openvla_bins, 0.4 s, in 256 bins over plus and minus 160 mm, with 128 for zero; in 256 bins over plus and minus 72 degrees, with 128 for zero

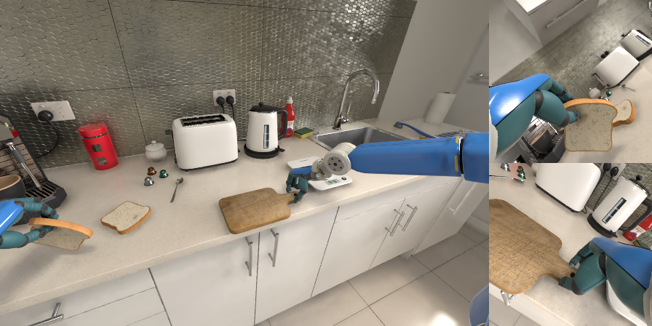R 165 113 685, -19 89 42, -38 -46 80, 11, tips 16 28 124, 15 65 125, 7 44 64. L -409 122 415, -3 26 97, 3 97 -26, 7, tips 15 -35 124, 21 -56 125, 4 -58 125. Base. Camera 514, 0 -87 -50

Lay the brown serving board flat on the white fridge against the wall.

127 117 122 128 128 128 0 128 128 128 128 128 128 128 129 128 128 123 127 128 128 128 15 128 128 128 128 128 128 128 128 128 128 128 128
